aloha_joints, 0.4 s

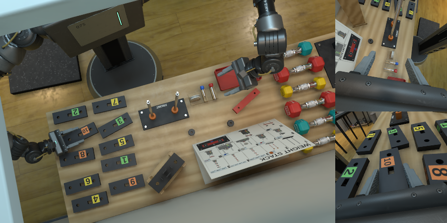R joints 73 69 -115 96 -15 49 -143, 412 -311 17, -2 91 -40, 100 3 0, 56. L joints 126 52 -126 86 -63 58 -145, 526 342 287, -10 -63 -77, -99 15 0, 72. Torso joints 695. Base. Camera 703 11 1311, -16 8 -98, 42 91 0
[2.203, 0.902, -2.192, 1.493, -1.097, 1.012, -2.534, 0.65, 1.267, 1.199, -2.008, 1.683, -0.269, 0.848, -2.499, 0.51, 0.695, 0.000, 0.000, 0.000]

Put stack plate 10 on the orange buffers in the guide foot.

[2.204, 0.905, -2.191, 1.496, -1.098, 1.011, -2.534, 0.65, 1.285, 1.212, -2.004, 1.702, -0.286, 0.844, -2.494, 0.42, 0.695, 0.000, 0.000, 0.000]
